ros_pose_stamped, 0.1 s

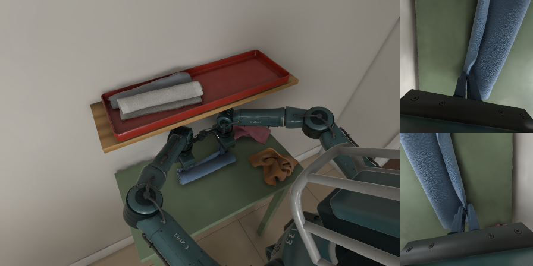R 571 -33 29, 4 0 -100, 100 1 4, 8. L 564 144 27, 4 1 -100, -100 0 -4, 5. Base. Camera 53 316 836, 60 -29 -75, -44 -90 -1
right_pose: {position: {x: 0.5706, y: -0.0329, z: 0.0292}, orientation: {x: 0.705, y: 0.709, z: 0.014, w: 0.012}}
right_gripper: {position: 0.0080}
left_pose: {position: {x: 0.5640, y: 0.1441, z: 0.0271}, orientation: {x: -0.706, y: 0.708, z: -0.011, w: 0.016}}
left_gripper: {position: 0.0051}
base: {forward: 0.0000, left: 0.0000, turn_left: 0.000}

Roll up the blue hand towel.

right_pose: {position: {x: 0.5727, y: -0.0336, z: 0.0272}, orientation: {x: 0.705, y: 0.709, z: 0.012, w: 0.011}}
right_gripper: {position: 0.0143}
left_pose: {position: {x: 0.5660, y: 0.1443, z: 0.0261}, orientation: {x: -0.706, y: 0.708, z: -0.010, w: 0.015}}
left_gripper: {position: 0.0143}
